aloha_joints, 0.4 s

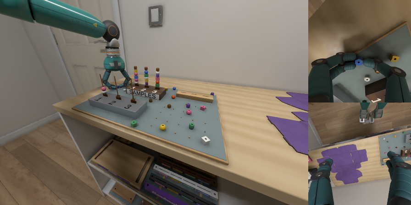R joints 134 73 -67 108 127 -110 -16, 370 -172 388, 0 0 -100, 0 100 0, 126, tips 0 -75 146, 12 74 147, -12 74 147. L joints 60 84 -51 88 -91 80 -9, 477 468 8, -4 1 -100, 88 -47 -4, 14, tips 0 16 128, 12 -16 130, -12 -15 131. Torso joints 431. Base. Head 34 29. Camera 178 51 192, 73 49 -48, 56 -83 0
[1.055, 1.467, -0.882, 1.532, -1.595, 1.390, -0.160, 0.11, 0.000, 0.016, 0.128, 0.012, -0.016, 0.130, -0.012, -0.015, 0.131, 2.335, 1.272, -1.163, 1.880, 2.225, -1.913, -0.283, 1.00, 0.000, -0.075, 0.146, 0.012, 0.074, 0.147, -0.012, 0.074, 0.147, 0.431, 0.000, 0.000, 0.000, 0.593, 0.504]

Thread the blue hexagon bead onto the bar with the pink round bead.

[1.054, 1.467, -0.884, 1.531, -1.595, 1.390, -0.160, 0.03, 0.000, 0.012, 0.129, 0.012, -0.009, 0.130, -0.012, -0.009, 0.131, 2.337, 1.271, -1.162, 1.879, 2.225, -1.914, -0.282, 1.00, 0.000, -0.075, 0.146, 0.012, 0.074, 0.147, -0.012, 0.074, 0.147, 0.431, 0.000, 0.000, 0.000, 0.593, 0.503]
